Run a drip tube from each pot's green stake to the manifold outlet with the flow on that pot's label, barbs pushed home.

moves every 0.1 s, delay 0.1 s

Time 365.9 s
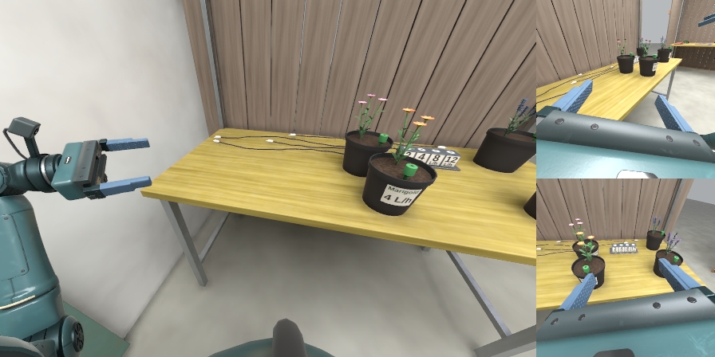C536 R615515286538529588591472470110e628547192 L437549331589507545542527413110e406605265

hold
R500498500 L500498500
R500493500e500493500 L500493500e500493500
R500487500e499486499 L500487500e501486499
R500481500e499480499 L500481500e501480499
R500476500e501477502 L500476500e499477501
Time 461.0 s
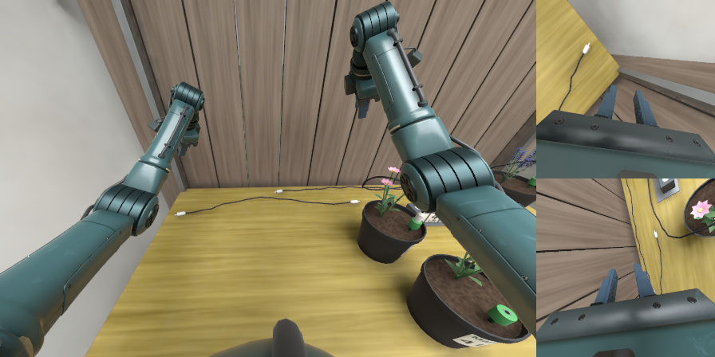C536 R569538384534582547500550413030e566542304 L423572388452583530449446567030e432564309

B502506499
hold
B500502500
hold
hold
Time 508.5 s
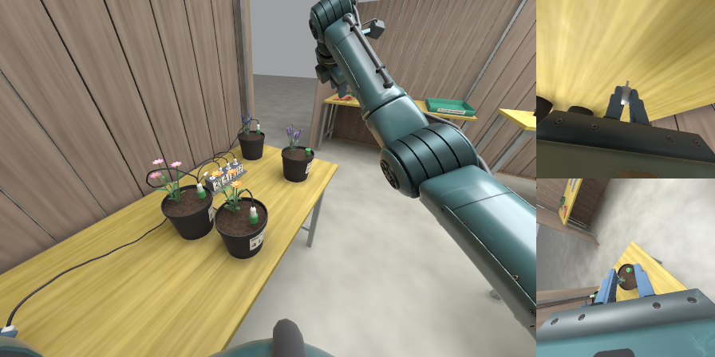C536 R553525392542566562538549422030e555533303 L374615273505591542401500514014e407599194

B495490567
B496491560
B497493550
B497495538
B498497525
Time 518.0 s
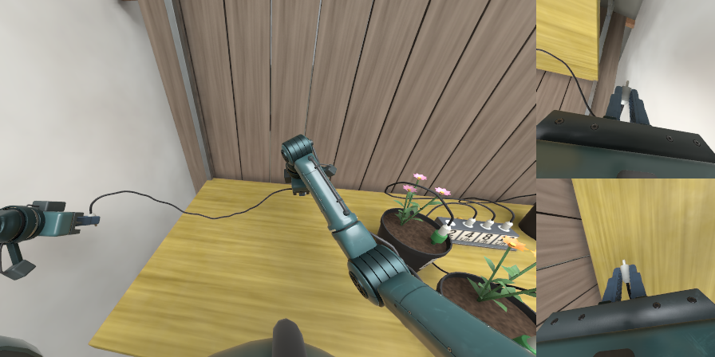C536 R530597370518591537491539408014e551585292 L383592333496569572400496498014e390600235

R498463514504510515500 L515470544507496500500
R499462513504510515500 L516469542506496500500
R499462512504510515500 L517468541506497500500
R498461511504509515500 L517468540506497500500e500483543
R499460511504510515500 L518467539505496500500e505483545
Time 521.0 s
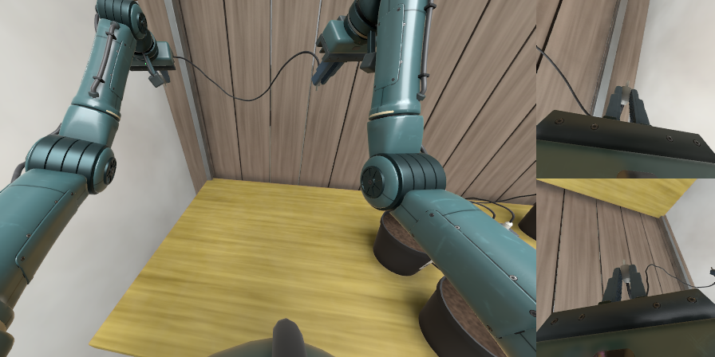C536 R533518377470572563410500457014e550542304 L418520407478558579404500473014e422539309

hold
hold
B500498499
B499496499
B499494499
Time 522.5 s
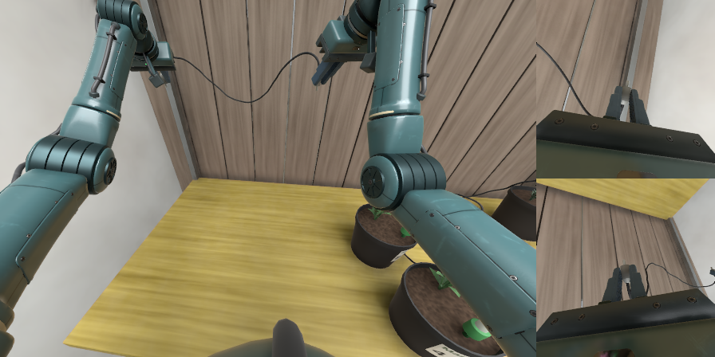C536 R533518377470572563410500457014e550542304 L418520407478558579404500473014e422540309

B496475494
R500499500 B496473494
B496471493
B495470492
B495469492
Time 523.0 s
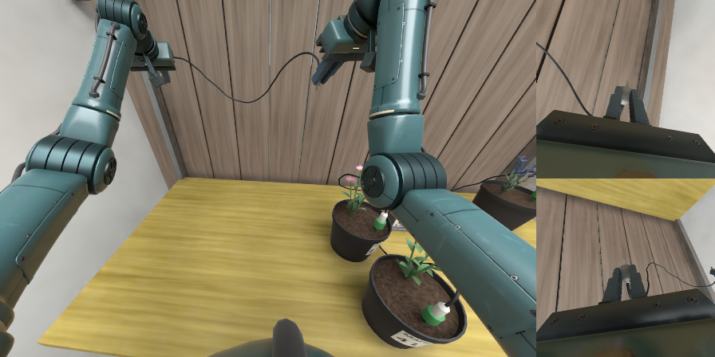C536 R533517378470572563410500457014e550542303 L418520407478558579404500473014e422540309

B495468492
B495466492
B494465491
B494464491
B494463491
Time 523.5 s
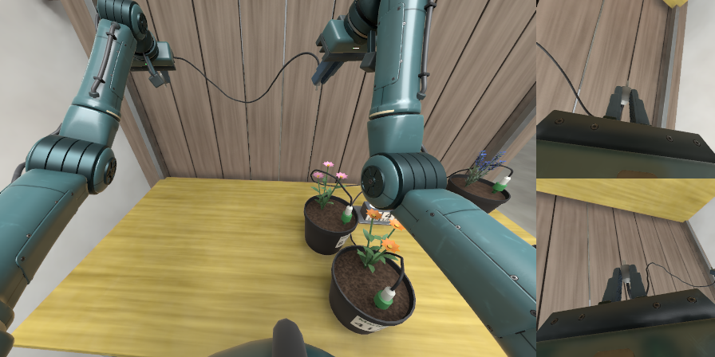C536 R533517378470572563410500457014e550542304 L418520407478558579404500473014e422540309

B494463491
B494462490
B494461490
B494460490
B494460490
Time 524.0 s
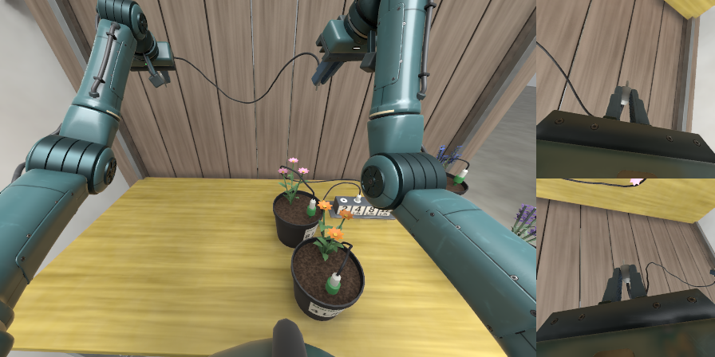C536 R533517378470572563410500457014e550542304 L418520407478558579404500473014e422540309

B494460490
B494459490
B493459490
B493459490
B493459490
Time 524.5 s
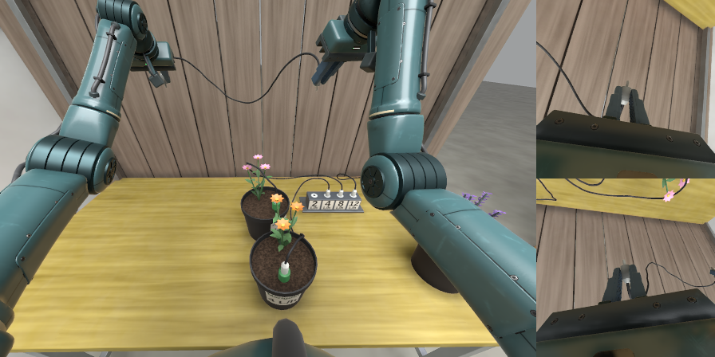C536 R533517378470572563410500457014e550542304 L418520407478558579404500473014e422540309

B494459490
B494459489
B494459489
B493459490
B493460491
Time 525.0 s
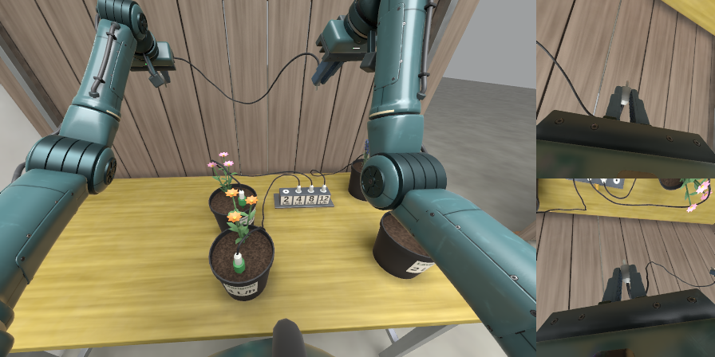C536 R533517378470572563410500457014e550542303 L418520407478558579404500473014e422540309

B494461490
B494461490
B494462490
B494463491
B494464491
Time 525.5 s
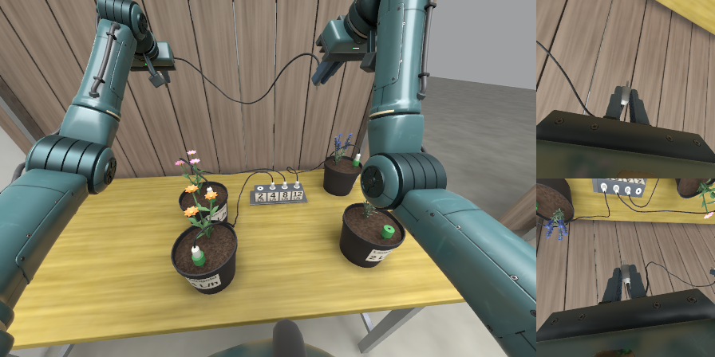C536 R533517378470572563410500457014e550542304 L418520407478558579404500473014e422540309

B495464491
B495465492
B495467492
B495468492
B495469492
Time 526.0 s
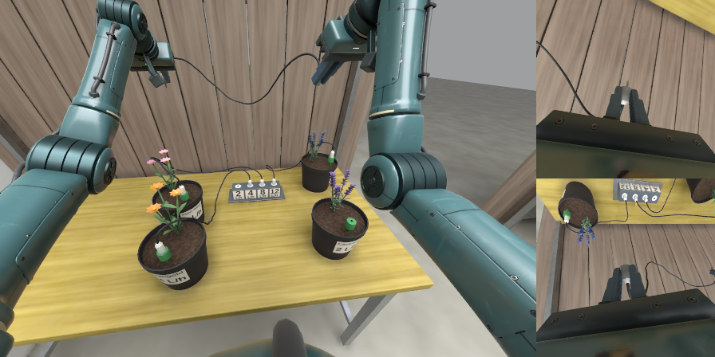C536 R533517378470572563410500457014e550542304 L418520407478558579404500473014e422540309

B495470493
B496472493
B496474493
B496475494
B496477494
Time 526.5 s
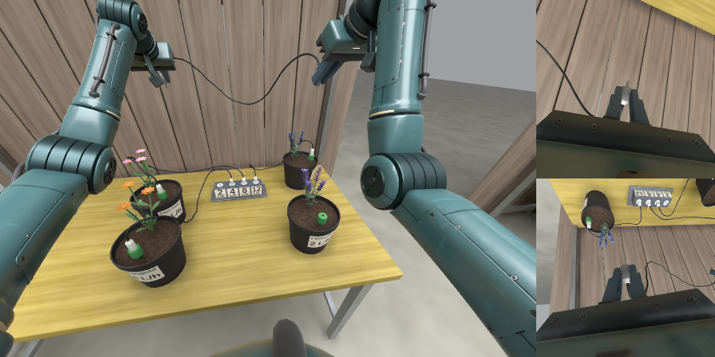C536 R533517378470572563410500457014e550542303 L418520407478558579404500473014e422540309

B497478495
B497480495
B497482495
B497484496
B498485497
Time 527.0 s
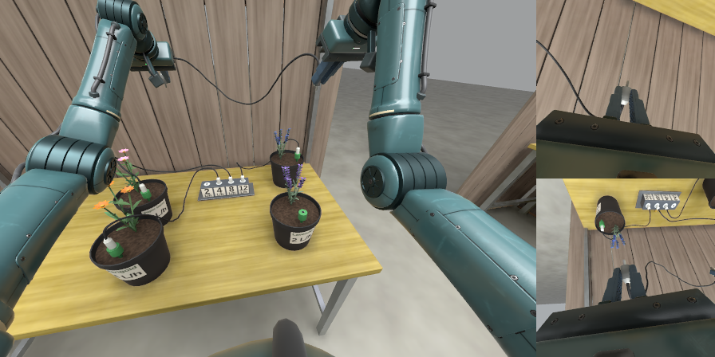C536 R533517378470572563410500457014e550542304 L418520407478558579404500473014e422540309

B498487497
B499489497
B499491497
B499493498
B499495499
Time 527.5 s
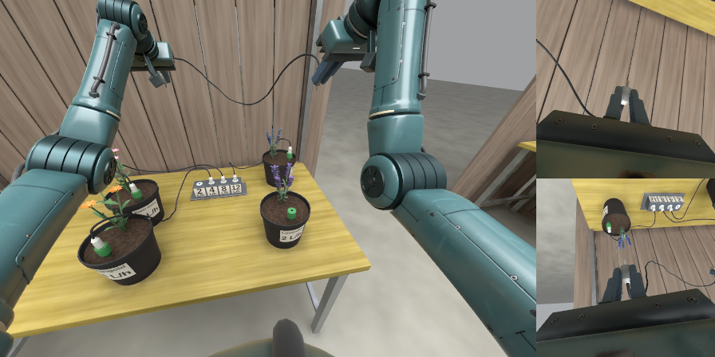C536 R533517378470572563410500457014e550542304 L418520407478558579404500473014e422540309

hold
hold
hold
hold
hold
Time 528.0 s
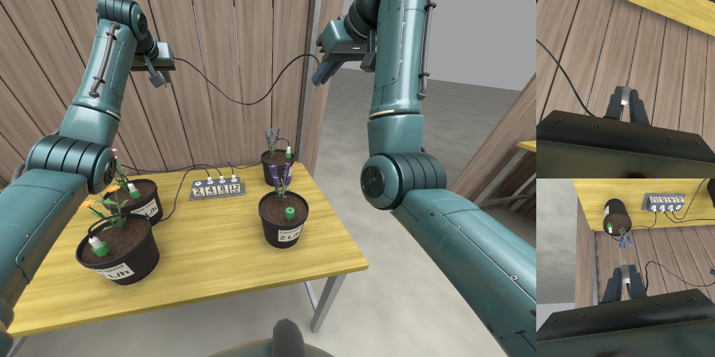C536 R533517378470572563410500457014e550542304 L418520407478558579404500473014e422540309

R499506497502499501500e503512501 L501507499500499500500
R496513493504497502500 L501517499
R494523487506494503500e515540499 L502532499500497500500
R492530480508492504500e516551495 L503543497500496500500
R492537472508490504500e515559489 L505551496500496500500
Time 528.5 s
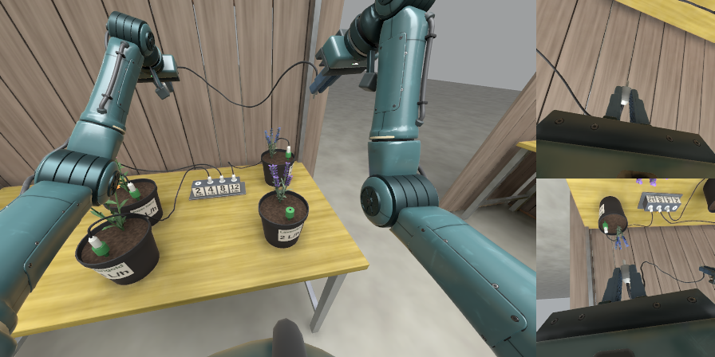C536 R531526372463564567413500451014e554558303 L419532406475557578405500469014e420551309

R491538467507489504500e517558484 L505554497500496500500
R493537463505489504500e526551481 L504555497500495500500
R494536462503488503500e534544478 L505555496500495500500
R494537462502488501500e539537476 L506556496499495500500
R493538464500488500500e541531474 L505556496499495500500
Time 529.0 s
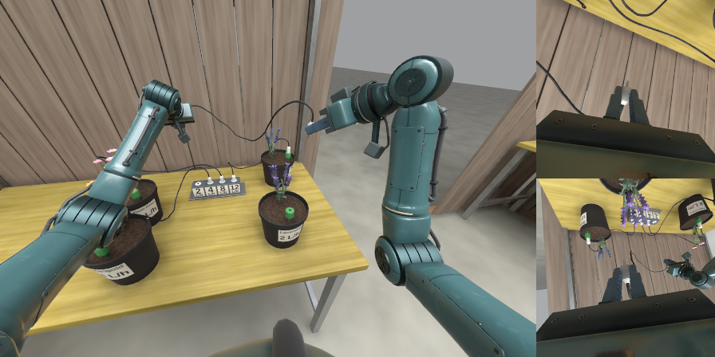C536 R527546353447556563424502435014e569584292 L421562404468558575408500461014e418571303

R492539467498488499500e534526474 L505555496500495500500
R492540472497488498500 L505555496500496500500
R491542480496488496500 L505555496500496500500
R489544488495488494500 L505555496500495500500
R488544497494488493500 L504552496500495500500
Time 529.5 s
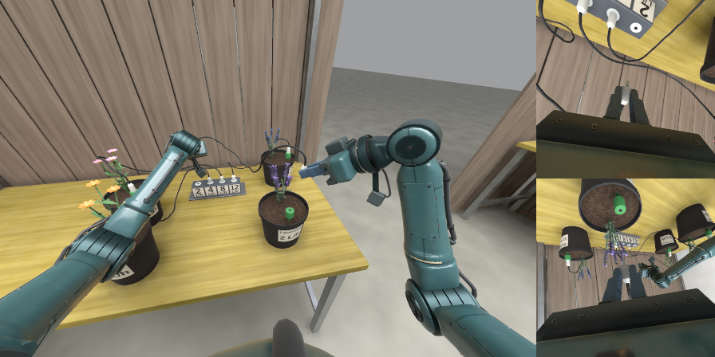C536 R522568340438562547440501420014e579596281 L424592402462558572412500453014e420585296

R488542503494490493500 L504547496500496500500
R490533506495492494500 L503536497500497499500
R493522506497495495500 L502523498
R497511504 L501511499500499500500
hold
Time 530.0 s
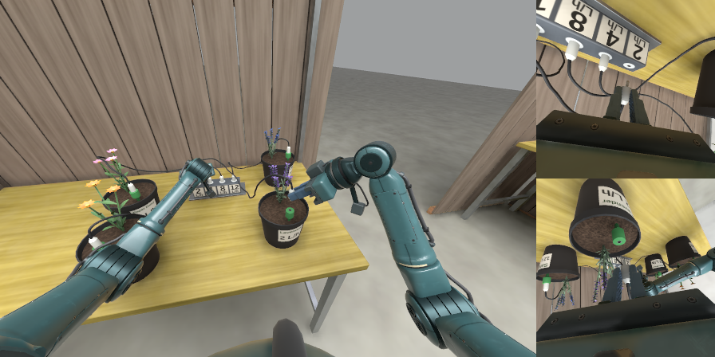C536 R517583342439571534451500413014e578598279 L425608400458558570414500449014e423592293

R500500500500500500500
hold
hold
R501503500 L499505501
R501506501 L498512503
R501510501 L497516506
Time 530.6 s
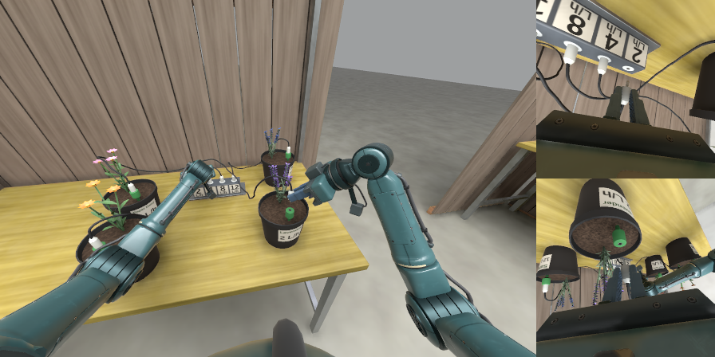C536 R517584342439571534451500413014e578598279 L425611401458558570414500449014e423592293

R501512501 L495516509
R501511500 L493510513
R501509500 L492504514
R500506500 L493501512
R500504500 L495500509
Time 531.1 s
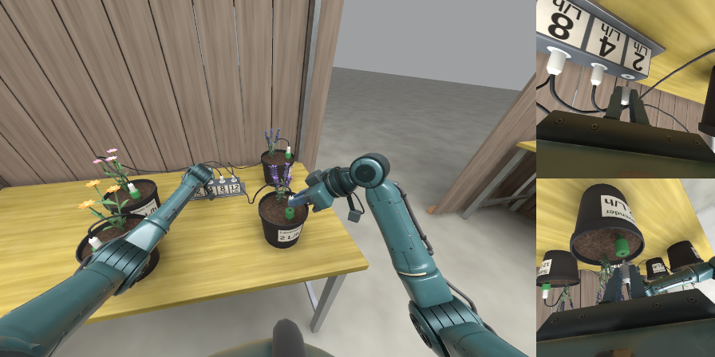C536 R518590342439571534451500413014e579601276 L421616407458558570414500449014e426589296

hold
hold
hold
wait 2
R499501500 L499502500
R499503500 L499504500
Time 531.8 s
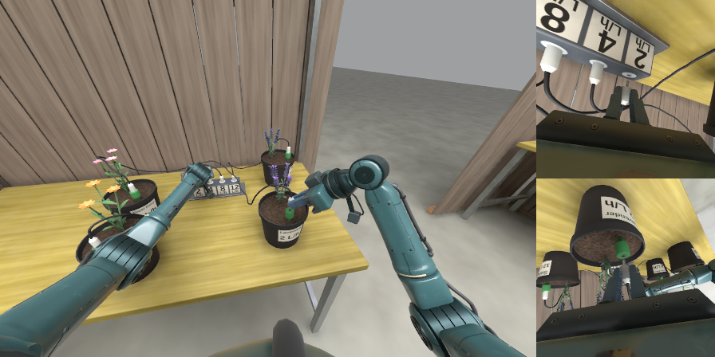C536 R518590342439571534451500413014e579601276 L421616408458558570414500449014e426588297

R499506500 L500506500
R500508500e497505496 L501508500
R500509500 L501509500
R500508500499500500500 L500510500
R500509500499500499500 L499511500499500499500
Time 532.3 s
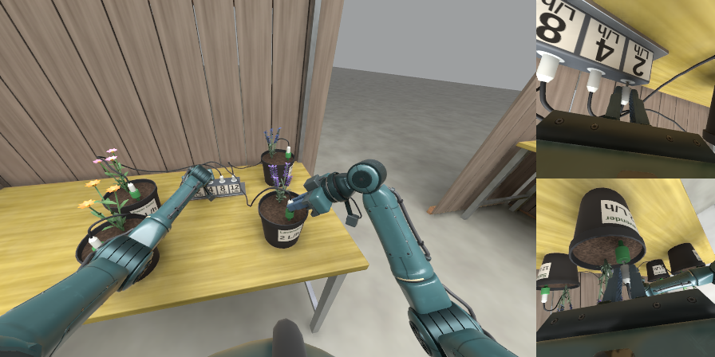C536 R518593342439571535451500413014e579603274 L421619408458558570414500449014e427589296

R500510500499500499500 L499511501498500499500
R500510500499500499500 L499513500
R499512500498500498500 L499516500498500499500
R499512500 L499516500
R499512500497499497500 L499516501
